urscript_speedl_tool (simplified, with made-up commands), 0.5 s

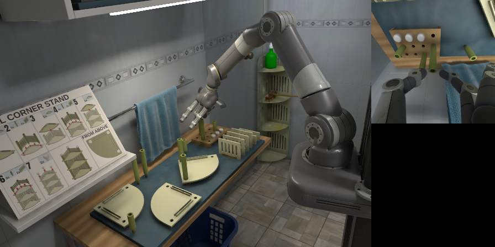R 25 623 1430, -31 91 29, -68 0 -73, 30, tips 0 -28 175, 30 122 159, 0 25 178, -30 125 157. Base. Camera 802, -4 42 91, 100 9 0

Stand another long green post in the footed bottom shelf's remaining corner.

speedl(in_tool([0.015, 0.000, 0.033, 0.00, 0.00, 0.00]), a=5)
rq_move(216)
set_thumb([0.000, 0.000, 0.000])
set_index([0.000, 0.000, 0.000])
set_middle([0.000, -0.001, 0.002])
set_ring([0.000, 0.000, -0.002])
set_base([0.000, 0.000, 0.000])
